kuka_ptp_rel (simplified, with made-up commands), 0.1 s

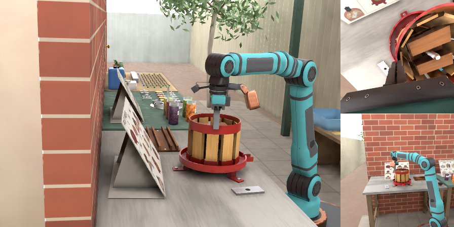R joints -29 10 78 -1 92 -135, 670 339 209, -1 -2 -100, -27 -96 2, 2. Camera 1168 1720 594, -22 -95 -23, -98 22 4

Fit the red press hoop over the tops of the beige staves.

PTP_REL {A1 -0.01, A2 -0.19, A3 0.42, A4 0.15, A5 -0.49, A6 0.00}
GRIP(18.4)
